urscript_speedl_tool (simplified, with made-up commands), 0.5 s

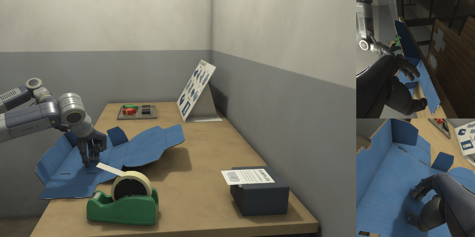R -291 405 935, 1 100 1, 13 -2 99, 30, tips 16 27 123, 23 72 125, 6 73 125, -10 41 65, -22 39 59. L -450 365 1199, 79 61 4, -6 0 100, 46, tips 15 -17 125, 24 -77 126, 6 -77 125, -10 -40 66, -21 -39 60. Base. Camera 422, 0 27 96, 100 1 0

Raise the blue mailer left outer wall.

right: speedl(in_tool([0.001, 0.000, 0.000, 0.00, 0.00, 0.00]), a=5)
right: rq_move(154)
right: set_thumb([0.000, 0.000, 0.000])
right: set_index([0.000, 0.000, 0.000])
right: set_middle([0.000, 0.000, 0.000])
right: set_ring([0.000, 0.000, 0.000])
right: set_little([0.000, 0.000, 0.000])
left: speedl(in_tool([0.089, 0.004, 0.129, 0.00, -0.40, 0.01]), a=5)
left: rq_move(133)
left: set_thumb([0.000, 0.000, 0.000])
left: set_index([0.000, 0.000, 0.000])
left: set_middle([0.000, 0.000, 0.000])
left: set_ring([0.000, 0.000, 0.000])
left: set_little([0.000, 0.000, 0.000])
set_base([0.000, 0.000, 0.000])
